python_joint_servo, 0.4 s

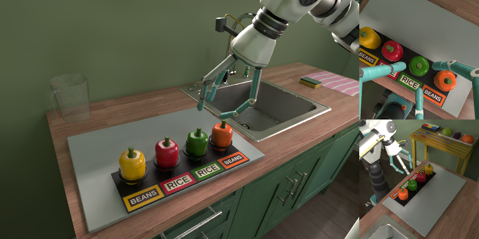R joints 105 37 -72 123 -87 93 -5, 421 -12 193, 33 20 -92, 5 -98 -19, 55, tips 0 -34 199, 29 17 200, -29 17 200. Torso joints 323. Camera 54 297 444, 73 -43 -53, -48 -88 6
arm.servo_j([1.830, 0.654, -1.255, 2.138, -1.523, 1.626, -0.085])
arm.gripper.move(0.055)
arm.move_thumb(0.000, -0.034, 0.199)
arm.move_index(0.029, 0.017, 0.200)
arm.move_middle(-0.029, 0.017, 0.200)
torso.move(0.323)

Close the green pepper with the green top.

arm.servo_j([1.863, 0.668, -1.222, 2.154, -1.467, 1.656, -0.073])
arm.move_thumb(0.000, -0.033, 0.199)
arm.move_index(0.030, 0.017, 0.200)
